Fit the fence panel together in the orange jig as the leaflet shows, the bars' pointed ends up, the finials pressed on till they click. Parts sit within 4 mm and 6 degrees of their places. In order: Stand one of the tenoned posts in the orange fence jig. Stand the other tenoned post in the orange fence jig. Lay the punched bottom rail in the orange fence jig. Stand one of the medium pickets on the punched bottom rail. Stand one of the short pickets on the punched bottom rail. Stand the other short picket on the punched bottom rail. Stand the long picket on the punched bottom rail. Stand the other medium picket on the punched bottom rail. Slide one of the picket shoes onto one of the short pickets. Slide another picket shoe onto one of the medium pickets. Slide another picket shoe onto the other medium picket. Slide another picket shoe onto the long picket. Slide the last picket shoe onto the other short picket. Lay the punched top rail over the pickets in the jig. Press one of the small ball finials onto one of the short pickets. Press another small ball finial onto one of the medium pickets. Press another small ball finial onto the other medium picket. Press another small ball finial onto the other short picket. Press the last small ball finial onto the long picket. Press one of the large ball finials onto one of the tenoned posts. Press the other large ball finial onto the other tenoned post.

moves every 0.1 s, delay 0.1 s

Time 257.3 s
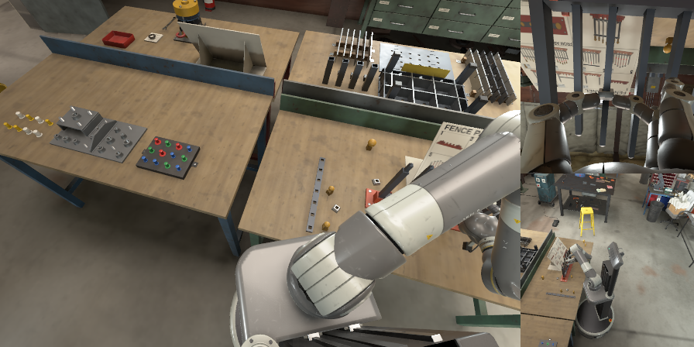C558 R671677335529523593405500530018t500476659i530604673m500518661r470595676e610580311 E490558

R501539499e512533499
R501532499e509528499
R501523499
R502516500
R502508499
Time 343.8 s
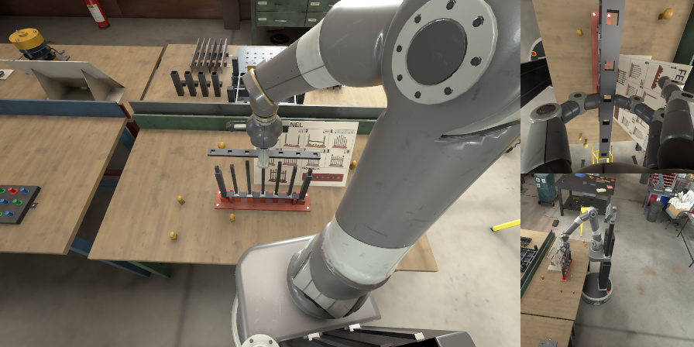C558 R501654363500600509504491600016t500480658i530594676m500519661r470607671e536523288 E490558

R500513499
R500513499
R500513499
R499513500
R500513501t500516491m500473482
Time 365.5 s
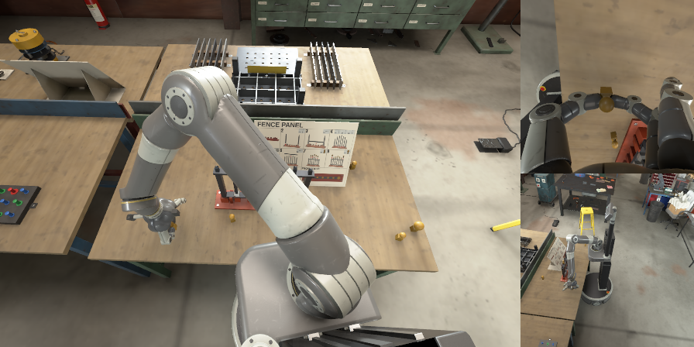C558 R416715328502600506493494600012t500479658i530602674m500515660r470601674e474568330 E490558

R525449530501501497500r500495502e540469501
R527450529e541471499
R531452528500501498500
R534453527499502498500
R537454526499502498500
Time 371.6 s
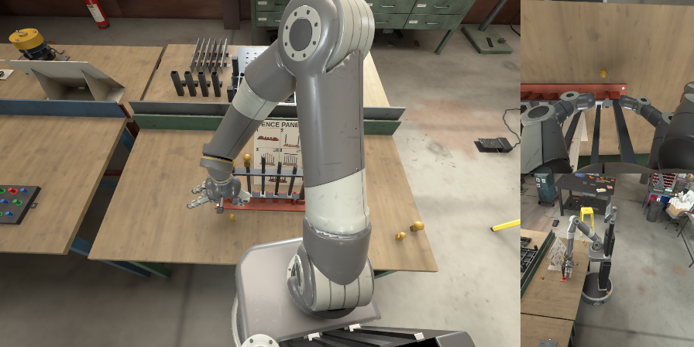C558 R467702341496600499400496506037t500469658i530625657m500529660r470622659e520544331 E490558

R502547498501480500500
R501531500501479500500
R501517501501482500500
R501509501501487501500
R500505501501492500500
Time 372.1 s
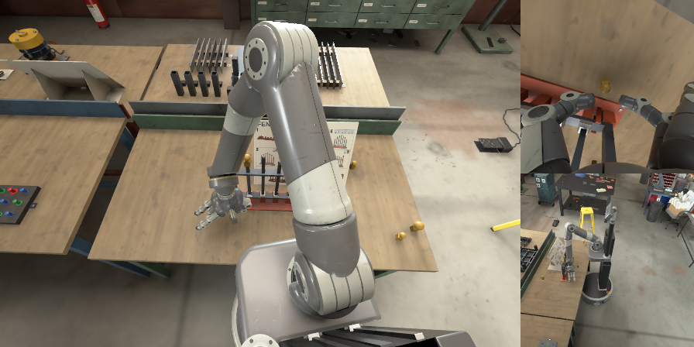C558 R468721340497600498405496470037t500469658i530625657m500529660r470622659e506559342 E490558

hold
R500500500500500500500
hold
hold
R501508500
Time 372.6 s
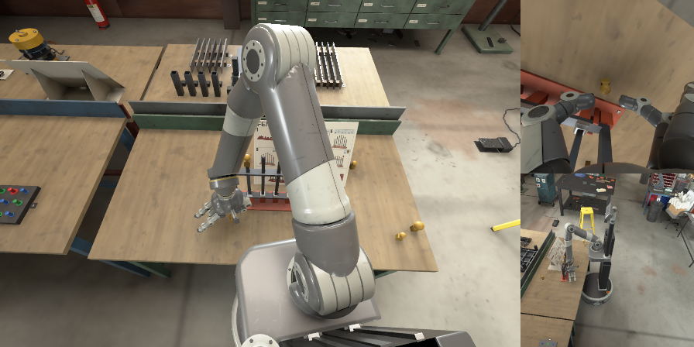C558 R468722340497600499406496466037t500469658i530625657m500529660r470622659e505560342 E490558

R501517500
R500522500
R500523501
R501521500
R501517500
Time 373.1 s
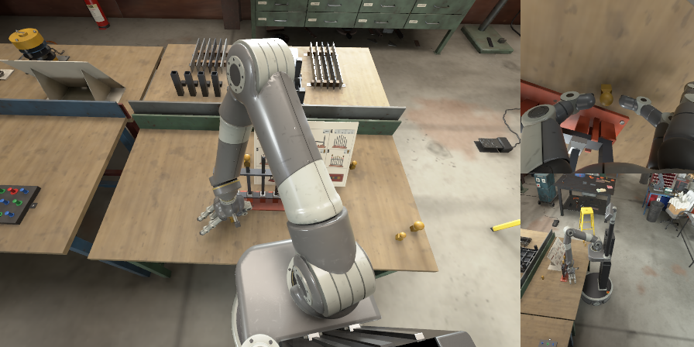C558 R468732340497600498406496466037t500469658i530625657m500529660r470622659e498566344 E490558

R500509500
hold
R500500500
hold
hold
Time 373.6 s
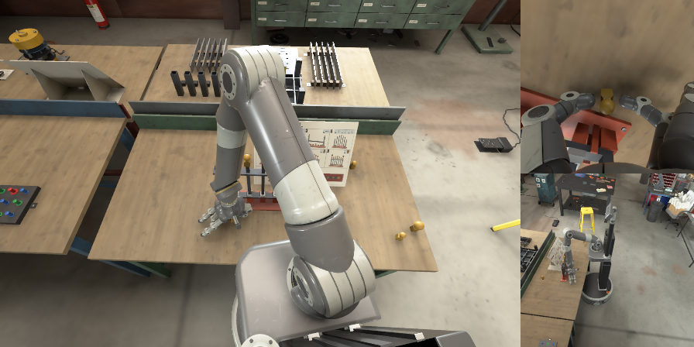C558 R468735340497600499406496466037t500469658i530625657m500529660r470622659e494570345 E490558

hold
Rt500505500m500495500r500502498
hold
Rm500495500
Rt500503500m500495500r500503497
Rt500503500m500495500
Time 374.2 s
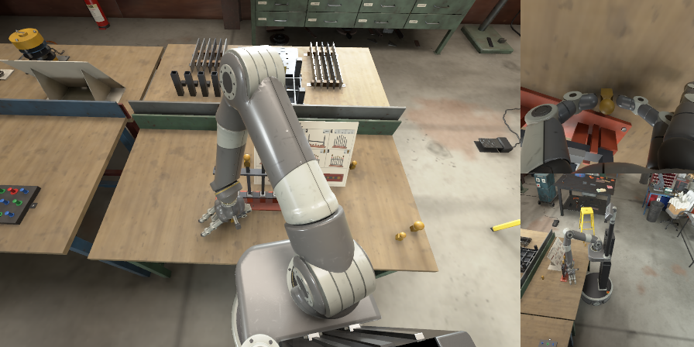C558 R468735340497600499406496466028t500473658i530625657m500524660r470621660e494570345 E490558

Rm500495500
Rt500503500m500495500
Rt500504500m500495500
Rt500504500m500495500
Rt500504500m500501500
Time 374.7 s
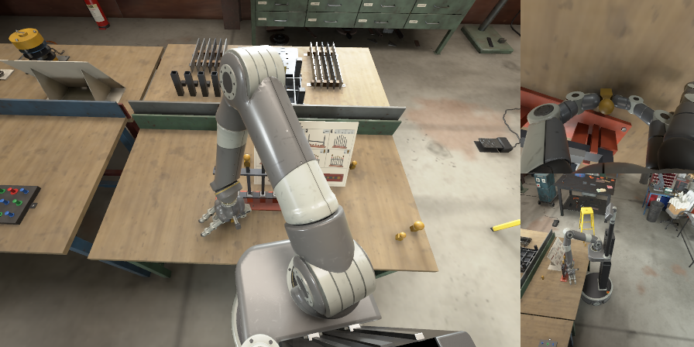C558 R468735340497600499406496466017t500477658i530625657m500517660r470621660e494570345 E490558

Rt500502499i500499501m500496498
Rt500507495i500496504m500487492r500500499
Rt500512492i500493506m500477486r500497503
Rt500514492i500492507m500477486r500494505
Rt500515492i500490508m500476486r500494505
Ri500493505r500493505
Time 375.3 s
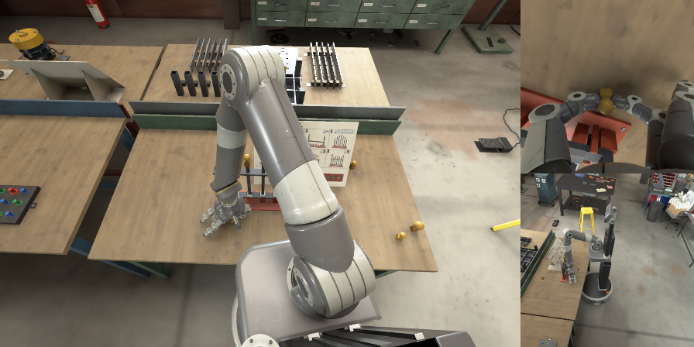C558 R468735340497600499406496466013t500479657i530616664m500515659r470616664e494570345 E490558

Ri500494505r500494504
Ri500496503r500496503
Ri500496502r500495503
R501496500
R501489500i500499500r500498501
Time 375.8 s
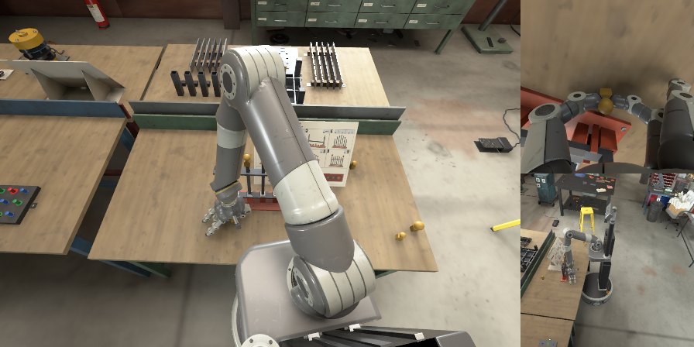C558 R468735340497600498406496466012t500479658i530607671m500515660r470607671e494570345 E490558

R497480500i500495503r500497502
R493472500500502500500i500493504r500496502
R483465497500505500500
R470460495500508500500
R459458493500511500500i500498501r500498501
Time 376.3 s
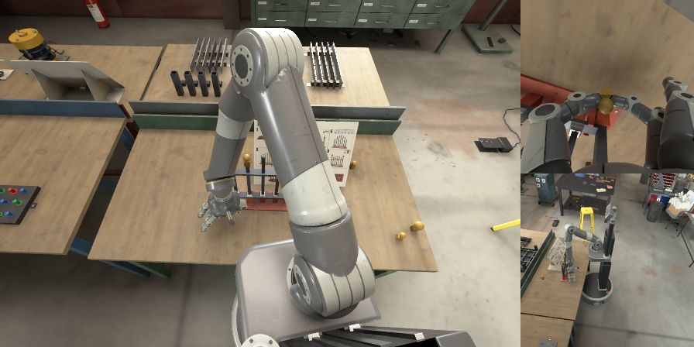C558 R463721339496600499404496471012t500479658i530600674m500515660r470602674e500561341 E490558

R453458493500513500500i500498501r500497501
R450459493499514500500
R449460493499516500500
R450458493499517500500i500498500r500496501e492491487
R453456494500519500500e493490486
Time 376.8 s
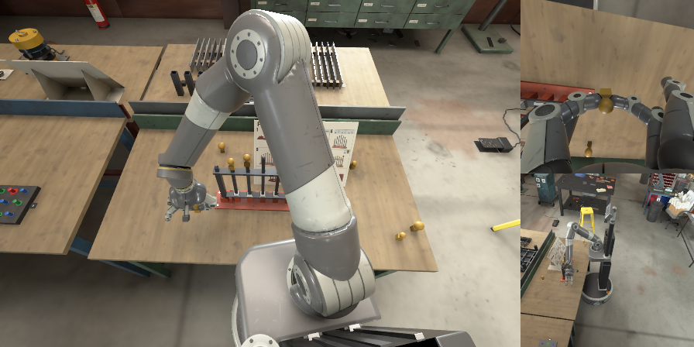C558 R437698336497600500400497498012t500479658i530598675m500515660r470598675e501552333 E490558

R460453496500522500500
R469452498500525501500i500498501r500499501
R480452501500527501500
R492454504500527500500
R505457507499527500500
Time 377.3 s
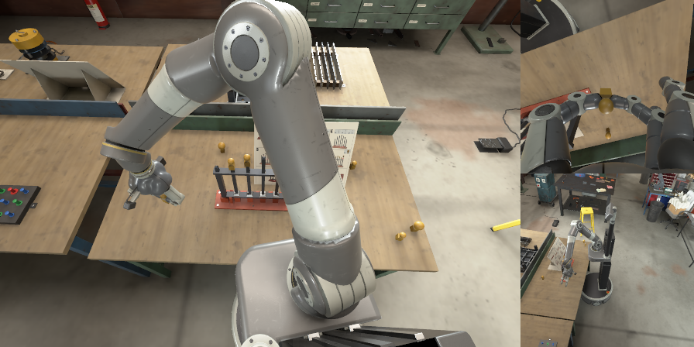C558 R420672335497600502410496543012t500479658i530595676m500515660r470595676e499544323 E490558

R517459510499527500500
R531462514500526500500
R544466516500526500500
R553472517500523500500
R559479518499519499500
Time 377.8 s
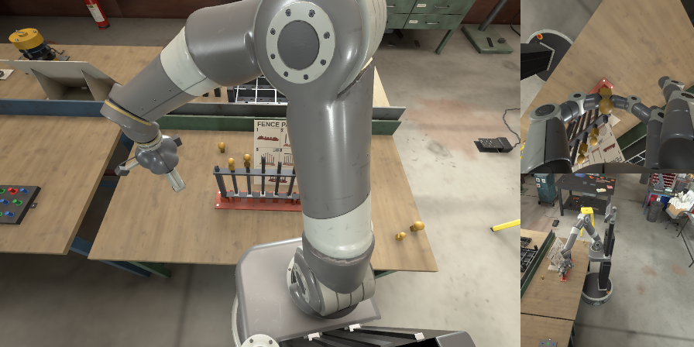C558 R435651342497600503442495581012t500479658i530595676m500515660r470594677e512531307 E490558

R562487518499516499500
R563492517499514499500
R564496516500511499500
R564498517500510499500
R564500516500510499500
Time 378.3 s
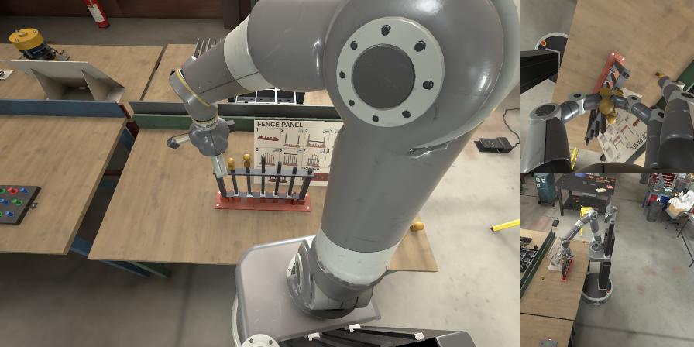C558 R469645351498600504467496594012t500479658i530595676m500515660r470594677e524523287 E490558

R564502516499509499500
R563504516499509499500
R562506516500510499500
R557509514500512499500
R549513511500514499500
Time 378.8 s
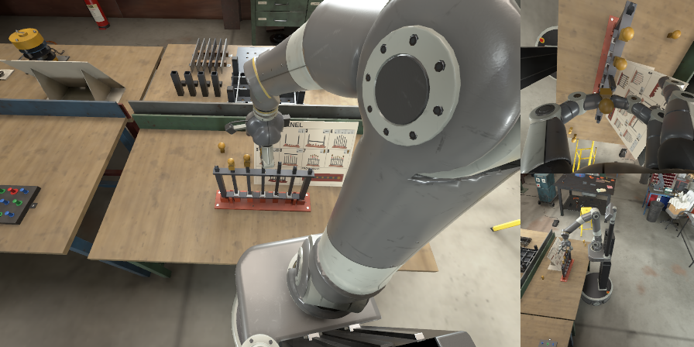C558 R504647359498600503486496599012t500479658i530595676m500515660r470594677e528521279 E490558

R535515508500513499500
R517514505500510499500
R505509502501506499500
hold
hold
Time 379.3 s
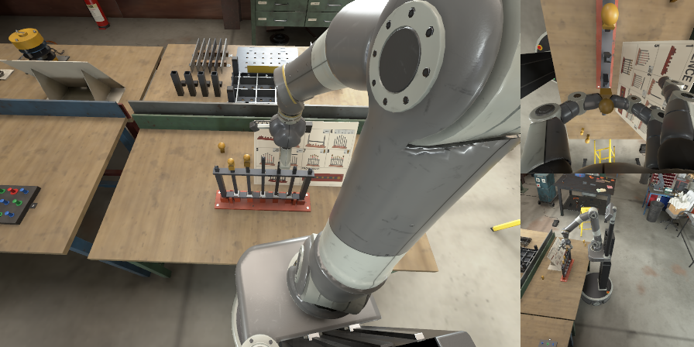C558 R516654362499600503504497600012t500479658i530595676m500515660r470594677e531522284 E490558

R500500500500500499500
hold
hold
R497505500501500500500
R495510500
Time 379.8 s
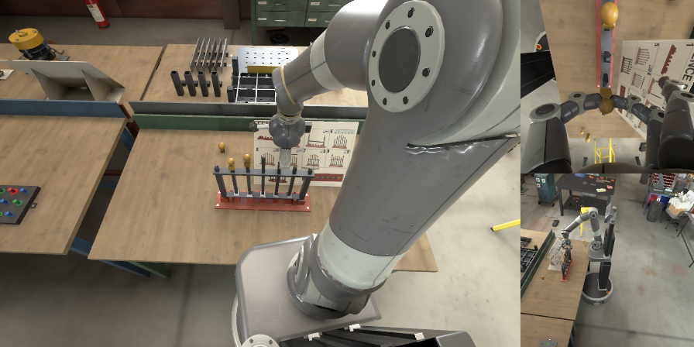C558 R516654362500600504504496600012t500479658i530595676m500515660r470594677e531522284 E490558

R495513500501500501500
R497513500
R499512500
R500511500
R500510500
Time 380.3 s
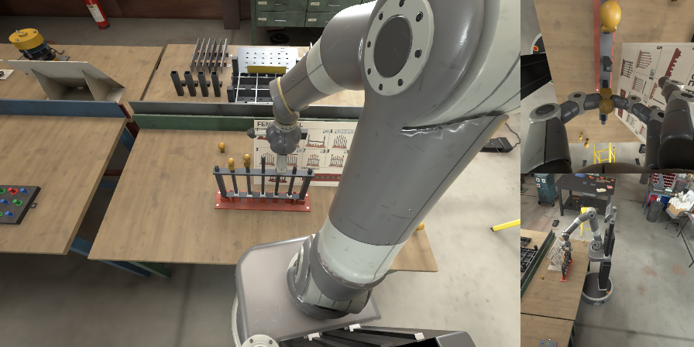C558 R514661362499600505504495600012t500479658i530595676m500515660r470594677e531523289 E490558

R500508500
R501505499
hold
R500504500
hold
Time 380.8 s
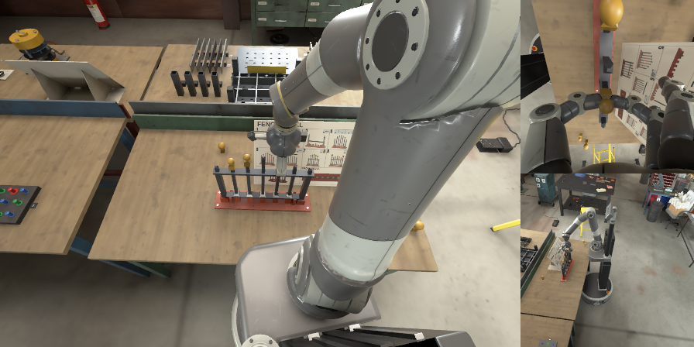C558 R514663363499600505504495600013t500479658i530595676m500515660r470594677e532524292 E490558

Rt500512494m500481490
Rt500504498m500493497
Rt500499500m500501500
R500503499t500498500m500502500
Rt500496500m500503500
R500501500t500495500m500504501
Rt500488502i500515492m500514501r500515492
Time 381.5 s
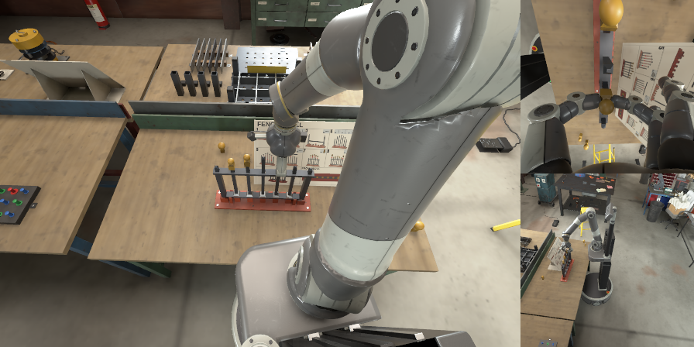C558 R514663362499600505504495600017t500477657i530595676m500517659r470594677e532524292 E490558

Rt500490501i500520489r500517491
Rt500495500i500520488m500509500r500517490
Ri500515489m500502500r500516489
R501497500500502500500t500501500i500511491r500514489
R502489499500506501500t500501500i500508493
